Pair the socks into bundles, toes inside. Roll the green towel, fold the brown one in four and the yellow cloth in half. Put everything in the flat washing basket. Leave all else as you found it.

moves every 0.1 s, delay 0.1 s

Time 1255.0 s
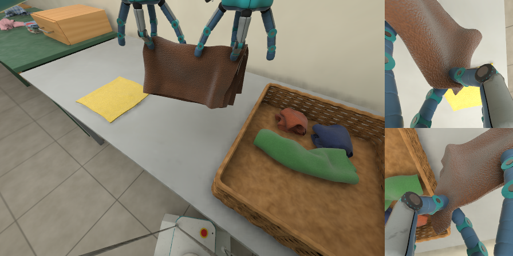C552 R520533328500600500511500599004t500490620i576500622m500508619r425500622e574499283 L475533342500600501489501401003t500509620i576500622m500492619r424500622e422505300 E509552

hold
hold
hold
hold
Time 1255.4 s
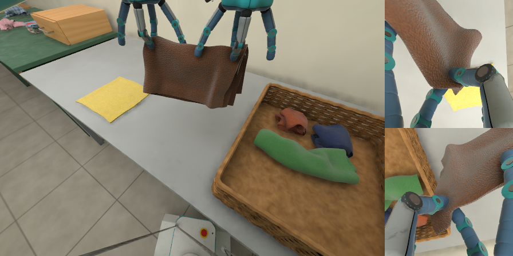C552 R520533328500600500511500599004t500490620i576500622m500508619r425500622e574499283 L475533342500600501489501401003t500509620i576500622m500492619r424500622e422505300 E509552

E497492
E490470
E482445
E478433
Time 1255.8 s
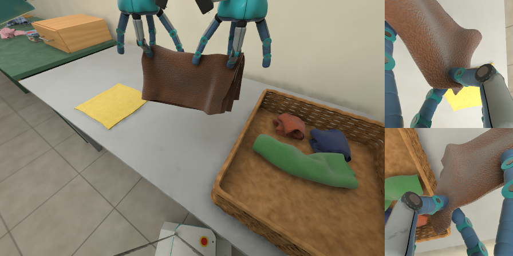C548 R518534327500600500508500600004t500490620i576500622m500508619r425500622e573500284 L473534341500600501492501400003t500509620i576500622m500492619r424500622e421506297 E507548

E481443
hold
hold
hold
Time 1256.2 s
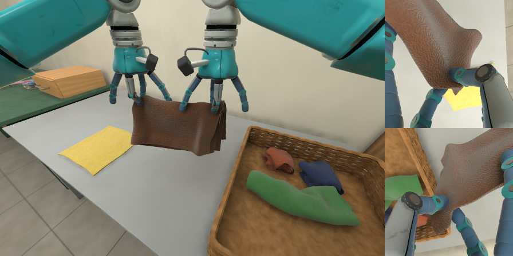C535 R511538326500600500501500600004t500490620i576500622m500508619r425500622e569505287 L464538336500600501499501400003t500509620i576500622m500492619r424500622e416511289 E503535

hold
hold
hold
hold
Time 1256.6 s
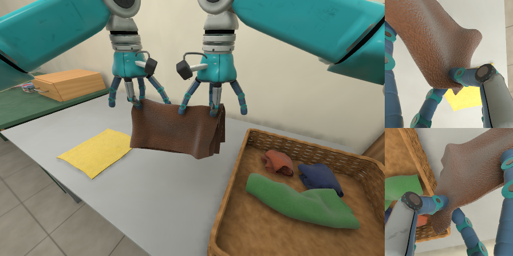C535 R511538326500600500501500600004t500490620i576500622m500508619r425500622e568505287 L464539336500600501499501400003t500509620i576500622m500492619r424500622e416511289 E503534

B500500497
B500500490
B499500478
L501498498 B499499466
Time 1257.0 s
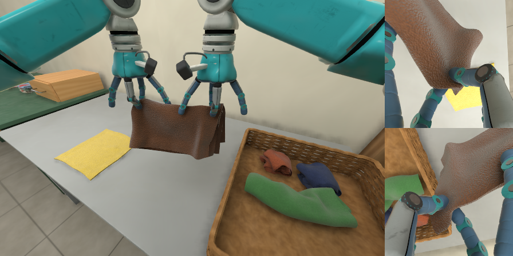C535 R511538326500600500501500600004t500490620i576500622m500508619r425500622e569505287 L464539336500600500499500400003t500509620i576500622m500492619r424500622e416511288 E503534

R501498498 B499498456
L501499500 B499497447
B498495438
R501499500 L501499500500501500500 B498494432
